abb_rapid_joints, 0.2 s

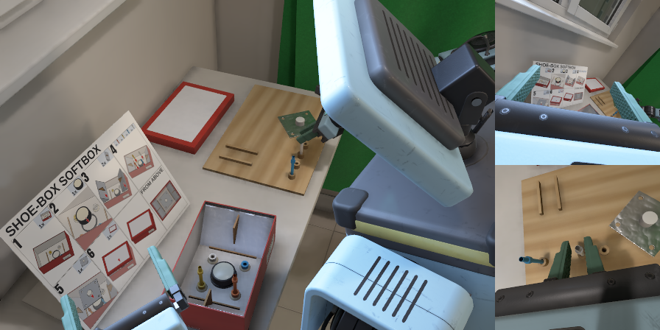R joints 95 76 -106 115 -143 31 53, 505 -363 89, 66 19 -73, 27 -96 0, 21. L joints 17 45 67 136 -79 77 9, 332 423 472, 89 -45 -7, -43 -87 24, 110. Torso joints 469. Base. Camera -24 625 1027, 43 -59 -69, -81 -59 0
T_ROB_R: MoveAbsJ [94.9,75.9,-105.6,114.6,-143.1,31.0,53.1], vmax, fine, tool0;
T_ROB_R: g_MoveTo 21.5;
T_ROB_L: MoveAbsJ [17.2,45.4,66.6,135.9,-79.3,76.8,9.1], vmax, fine, tool0;
T_ROB_L: g_MoveTo 110.0;
Set_torso [468.5];
Set_base [0.0,0.0,0.0];

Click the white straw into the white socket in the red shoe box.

T_ROB_R: g_MoveTo 2.4;
Set_base [0.0,-0.1,0.0];
